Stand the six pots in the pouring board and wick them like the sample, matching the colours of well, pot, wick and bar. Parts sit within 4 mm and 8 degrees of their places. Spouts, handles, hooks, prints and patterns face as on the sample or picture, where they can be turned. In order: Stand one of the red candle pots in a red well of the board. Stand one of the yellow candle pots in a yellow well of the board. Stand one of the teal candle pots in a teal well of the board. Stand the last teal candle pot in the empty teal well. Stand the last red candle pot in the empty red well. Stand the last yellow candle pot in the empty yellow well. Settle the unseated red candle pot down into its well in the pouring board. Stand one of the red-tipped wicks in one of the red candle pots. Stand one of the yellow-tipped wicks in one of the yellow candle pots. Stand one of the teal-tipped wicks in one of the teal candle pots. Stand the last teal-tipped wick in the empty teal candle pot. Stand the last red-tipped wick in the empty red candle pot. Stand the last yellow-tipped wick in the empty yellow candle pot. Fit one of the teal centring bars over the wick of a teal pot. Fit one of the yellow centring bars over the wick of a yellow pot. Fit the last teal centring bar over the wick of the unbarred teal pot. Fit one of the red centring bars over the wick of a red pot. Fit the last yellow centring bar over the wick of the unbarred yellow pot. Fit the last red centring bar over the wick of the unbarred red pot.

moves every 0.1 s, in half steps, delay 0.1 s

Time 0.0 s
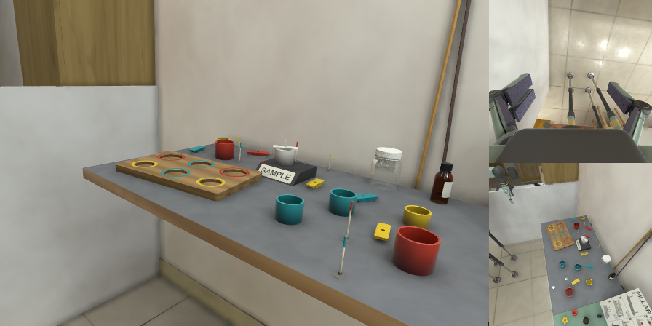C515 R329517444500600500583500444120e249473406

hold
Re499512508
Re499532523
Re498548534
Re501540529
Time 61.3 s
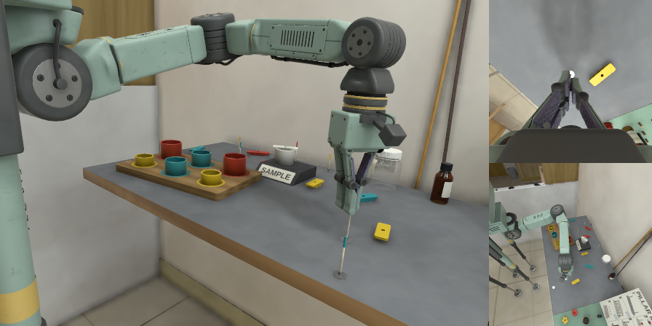C515 R541551380500600500596500528002e478486444

R483446525
R470442544
R457448564
R449460578
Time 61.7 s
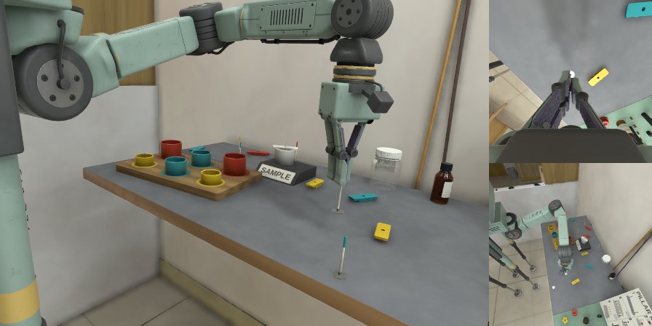C515 R536540387501600500596499528001e472481448

R443470586
R443476586
R440482587
R440488587
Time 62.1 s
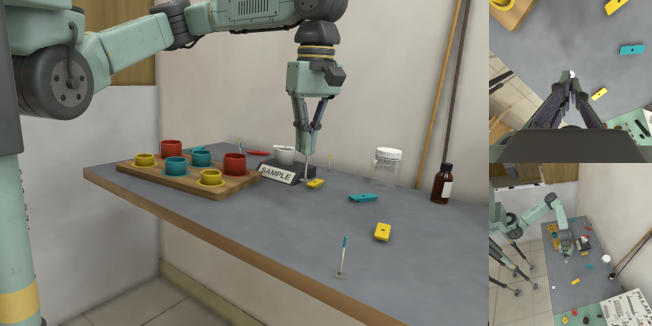C515 R524533406501600500596499528001e453479458

R443492586
R443492586
R443494586
R441496590
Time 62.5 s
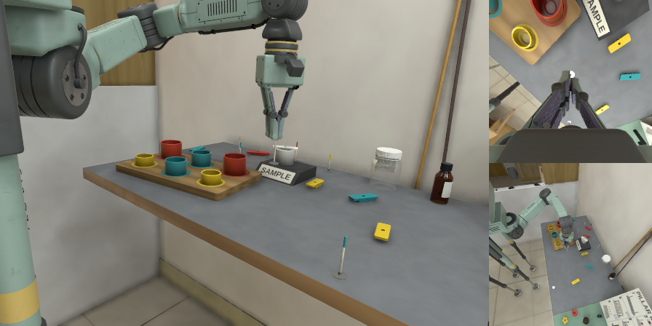C515 R510531424501600500596499528001e433481465

R441498590
R443500586
R449502578
R455506570
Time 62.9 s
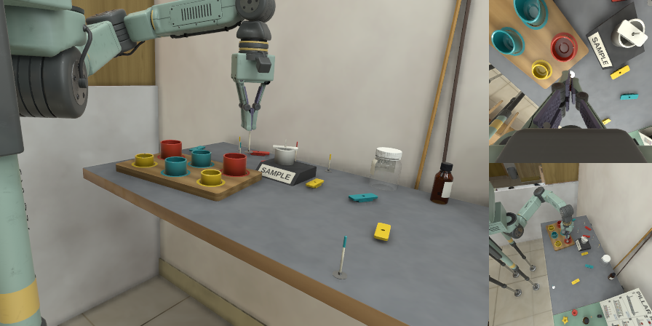C515 R497531443501600500596499528001e414485468

R469510547
R480514531
R493510512
hold
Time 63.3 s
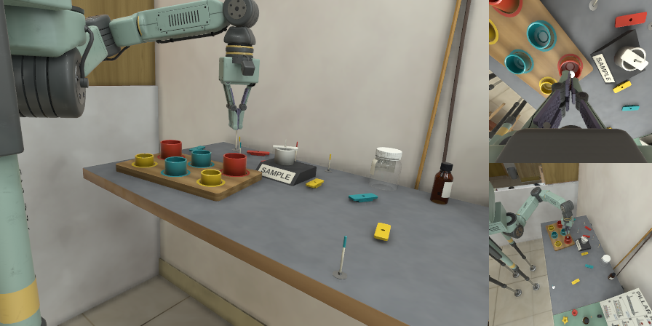C515 R491533453500600500596500528001e404489467

hold
R501520498
R500542500
R500550500
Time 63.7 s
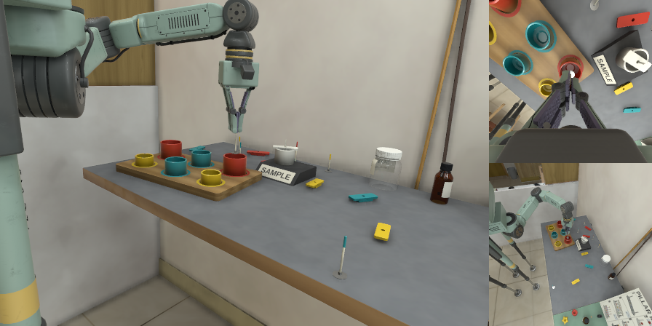C515 R491536453500600500596500528001e403490468

R500546500
R500540500
R500532500
R501522498
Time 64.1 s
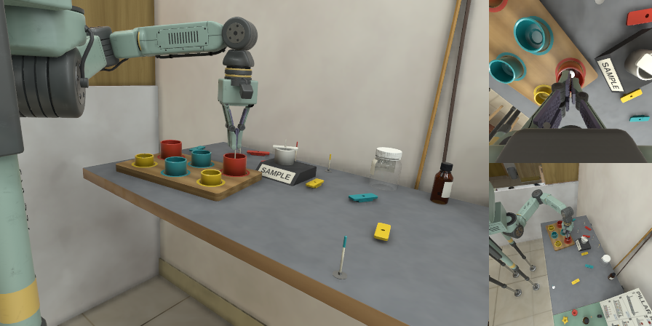C515 R491546453500600500596500528001e403494468

R500514500
hold
hold
R500502500499500502510
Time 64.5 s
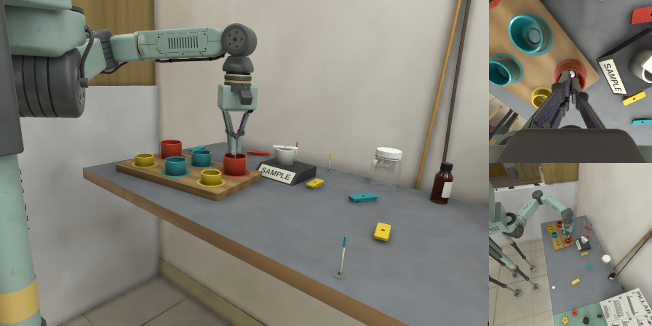C515 R491548453500600500596499528001e403496469

R500502500499500502507
R500502500500500500500
hold
hold
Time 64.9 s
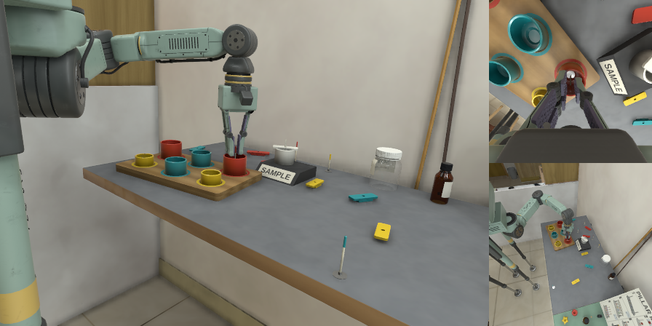C515 R491548453500600500596500528013e403496469

hold
R500480500
R504460502500500500504
R522448510502502501500
R547446518504506502500
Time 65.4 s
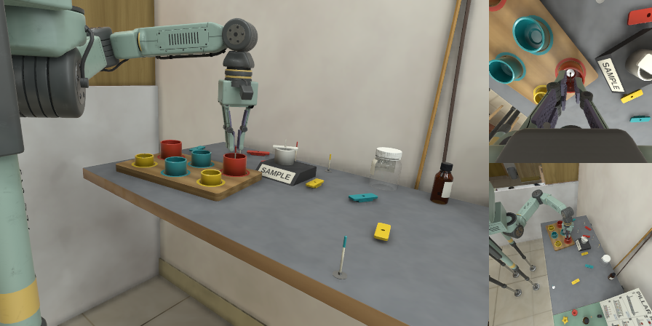C515 R491544453500600500596500528014e403494468

R574456530506514501500
R592474535510520502500
R601486539512524503500
R599492538513524501500
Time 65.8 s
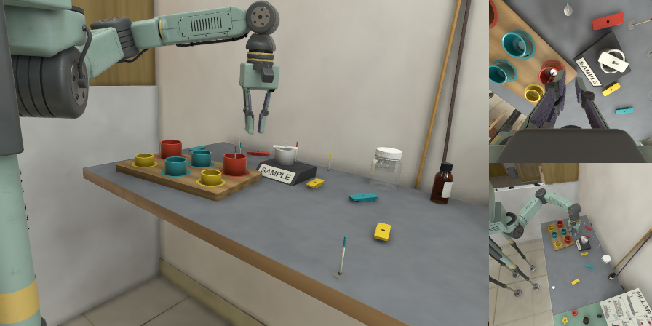C515 R506535459499600504598500519017e418488468

R603496540513524499500
R600500541514524497500
R600506541514524497500
R600510541514524497500
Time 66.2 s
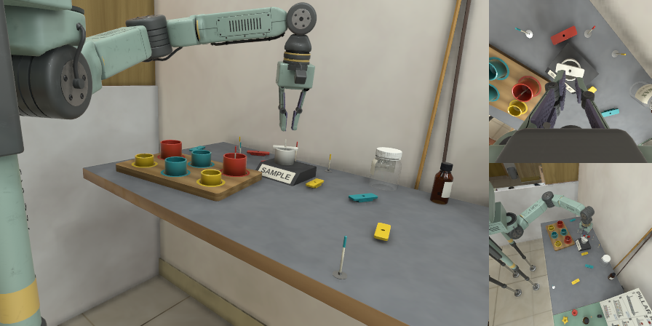C515 R528534468499599513600501501017e439487466

R601518539514524497500
R599526538514524497500
R583540534512520497500
R564548528509514495500
